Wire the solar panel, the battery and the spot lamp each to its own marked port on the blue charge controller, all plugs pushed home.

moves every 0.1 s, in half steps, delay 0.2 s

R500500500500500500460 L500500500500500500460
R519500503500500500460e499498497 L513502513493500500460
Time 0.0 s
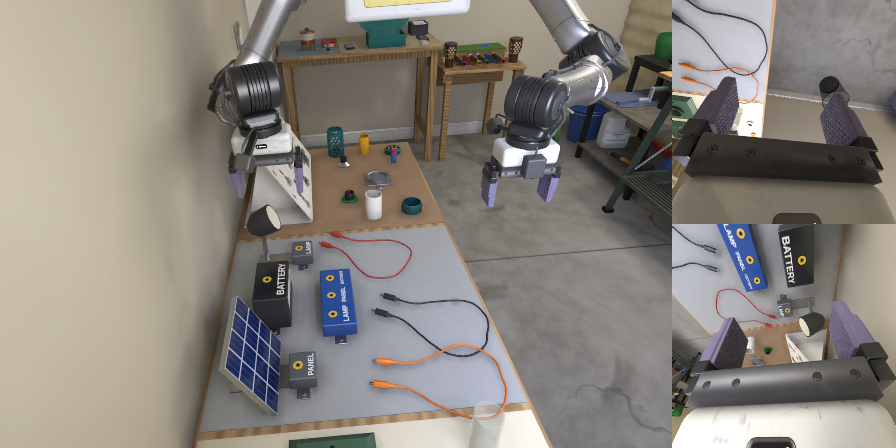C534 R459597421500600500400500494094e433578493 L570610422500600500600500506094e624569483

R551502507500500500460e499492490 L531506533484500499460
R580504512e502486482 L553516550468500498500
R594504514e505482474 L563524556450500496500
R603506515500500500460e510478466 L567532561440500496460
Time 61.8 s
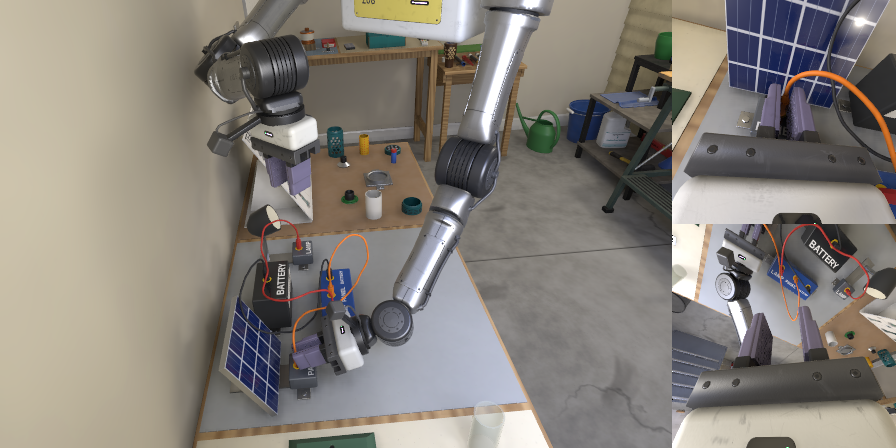C534 R471585401500600500425500566032e437558473 L466659378404525486485500599013e551599437

hold
hold
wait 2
L527488503498500499507
L556470506
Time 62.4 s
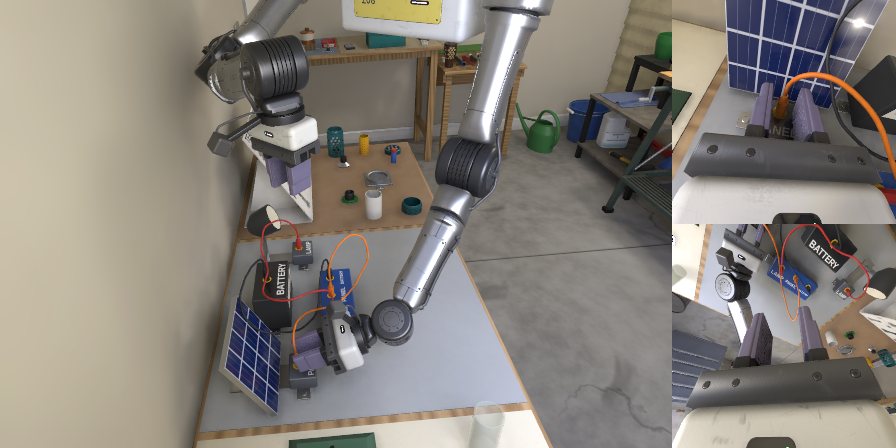C534 R471585401500600500425500566032e437558473 L466659378404524486485500599025e551600437

L576452512499500502500
L573432512499500504500e601518543
L563418513499500512500e593512537
L554414509497500515500e573506531
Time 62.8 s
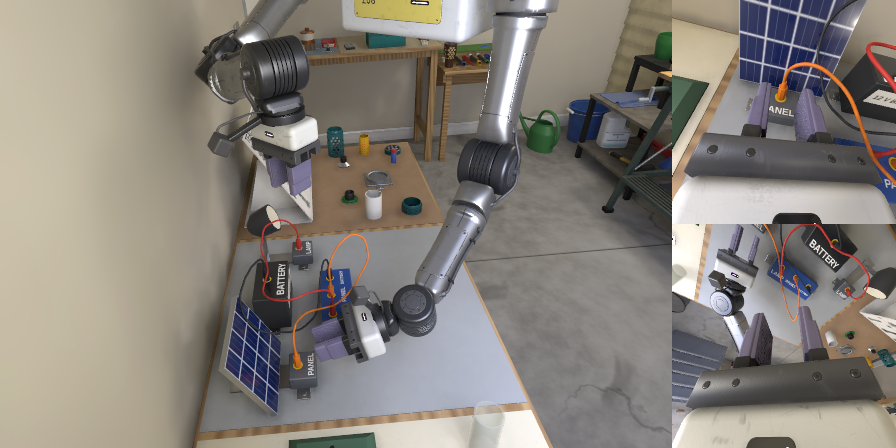C534 R471585401500600500425500566032e437558473 L479649380404524485485500599032e569604446

L536420507497502515500
L521432504498502513500
L511460502
hold
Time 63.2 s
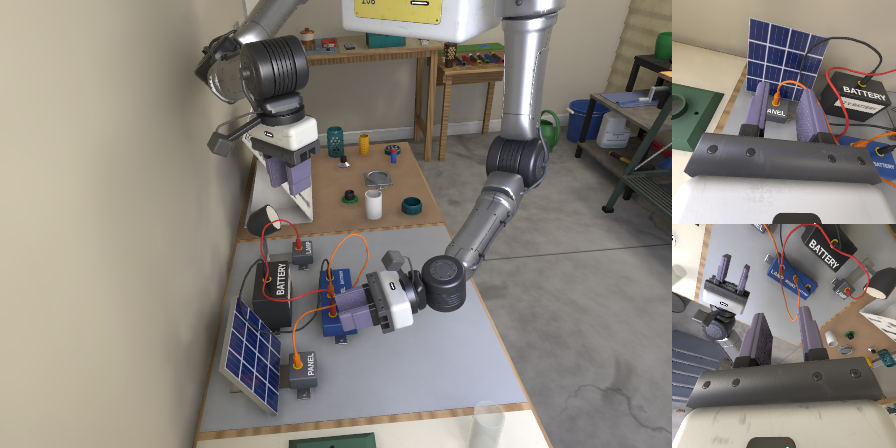C534 R471585401500600500425500566032e437558473 L488632382402514486486500599032e581605451

L500498500
hold
hold
hold
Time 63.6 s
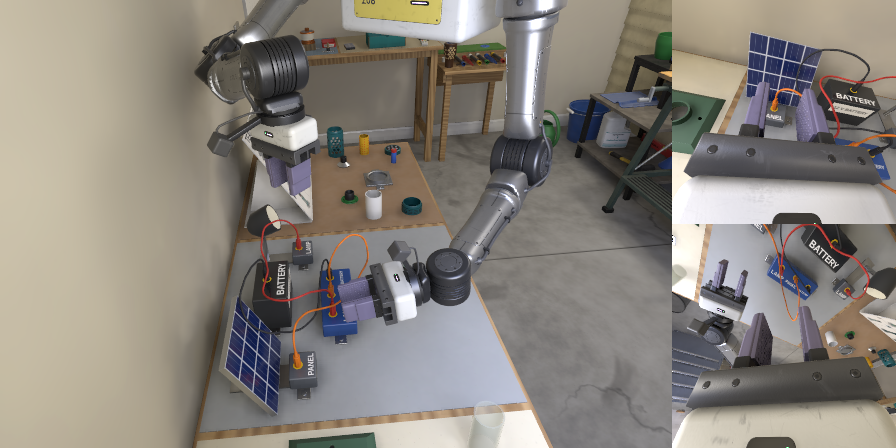C534 R471585401500600500425500566032e437558473 L488631382402513486486500599032e582605451

hold
hold
hold
hold
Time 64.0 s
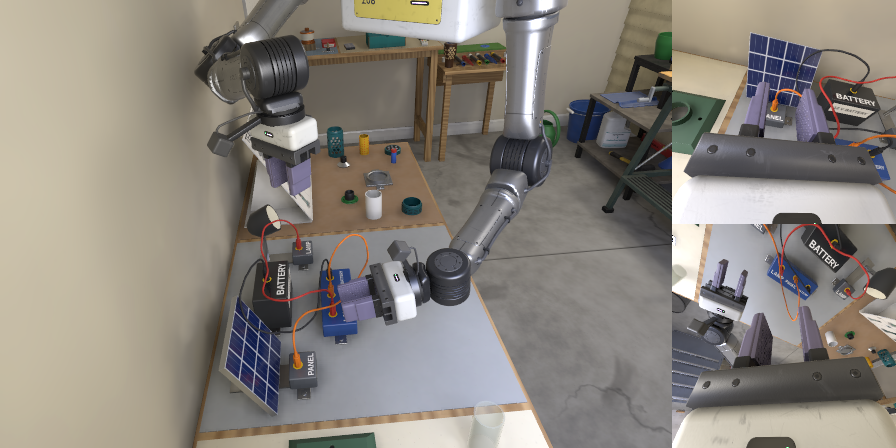C534 R471585401500600500425500566032e437558473 L488631382402513486486500599032e582605451

hold
hold
hold
hold
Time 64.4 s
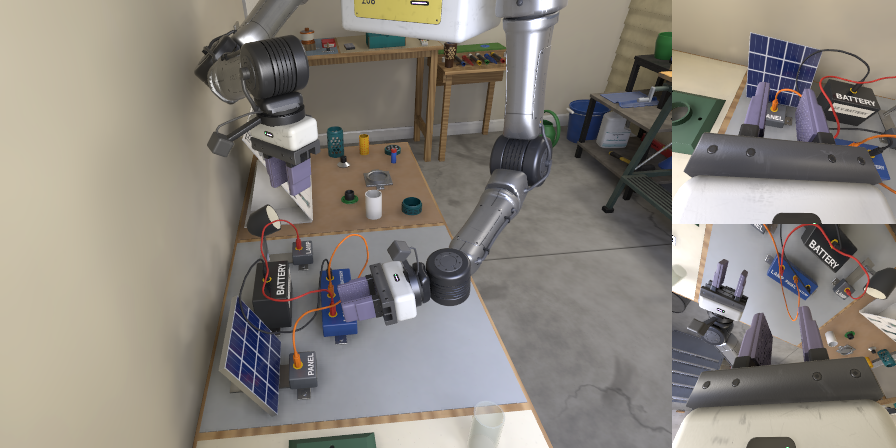C534 R471585401500600500425500566032e437558473 L488631382402513486486500599032e582605451

done
